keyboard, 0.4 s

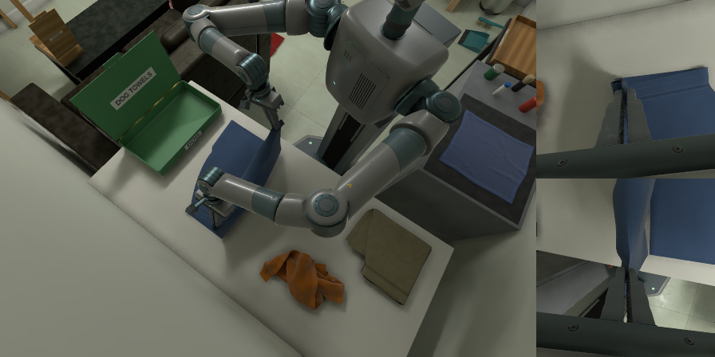R 53 854 523, 32 93 -16, -71 35 61, 5. L -164 969 175, -9 95 -29, -82 9 56, 6. Base. Camera 1112, 3 94 34, 100 -3 0

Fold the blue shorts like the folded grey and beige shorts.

R> x5 L> x1
